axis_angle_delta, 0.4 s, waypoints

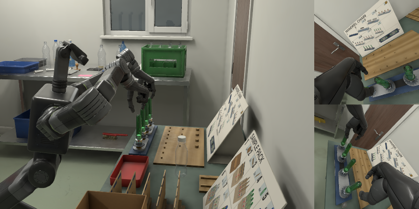R 405 -105 1070, 5 3 -100, 82 57 6, 24, tips 15 20 124, 15 74 125, 7 44 69, -10 41 61, -22 40 55. L 465 116 1066, 0 0 -100, -100 8 0, 24, tips 15 -20 124, 15 -74 126, 6 -44 70, -10 -41 61, -21 -39 55. Base. Camera 310 -1473 1475, 13 95 -27, 99 -13 1

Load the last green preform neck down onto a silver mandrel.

right position: -3.4 -5.0 5.9; gripper: 2.5; thumb: 0.0 -0.1 0.0; index: 0.0 0.0 0.0; middle: 0.0 -0.1 0.5; ring: 0.0 0.1 0.4; little: 0.0 -0.1 0.4
left position: -0.1 4.3 6.4; rotation: 0.14 -0.69 -0.71 0.5; gripper: 2.5; thumb: 0.0 0.0 0.0; index: 0.0 0.0 0.0; middle: 0.0 0.0 0.4; ring: 0.0 0.1 0.5; little: 0.0 -0.1 0.3
base: 0.0 0.0 0.0
